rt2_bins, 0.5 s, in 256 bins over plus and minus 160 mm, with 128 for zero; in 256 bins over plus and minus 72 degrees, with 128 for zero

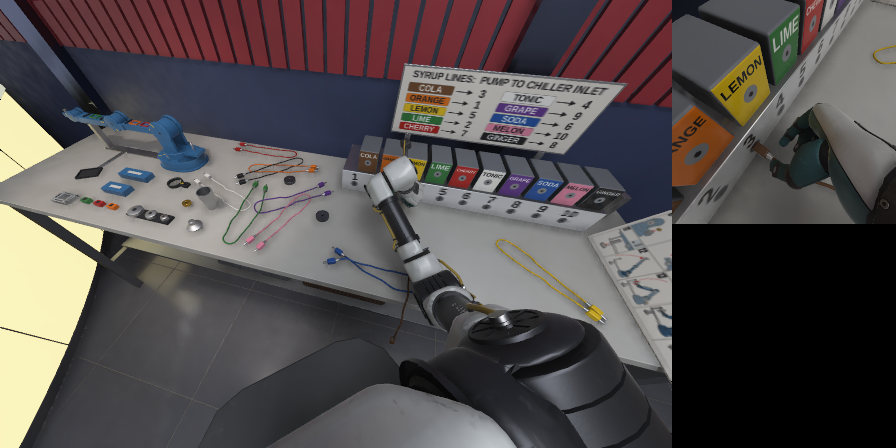R 518 -498 65, 59 -3 -81, -40 -88 -26, 12, tips 15 28 124, 15 66 125, 7 43 73, -10 41 66, -22 39 60. Base. Head -25 48. Camera 79 -38 600, 58 -28 -76, -42 -91 1

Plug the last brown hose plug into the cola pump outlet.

0 98 167 158 108 139 175 224 128 128 128 128 128 128 127 129 129 128 128 128 128 128 128 128 128 128 128 128
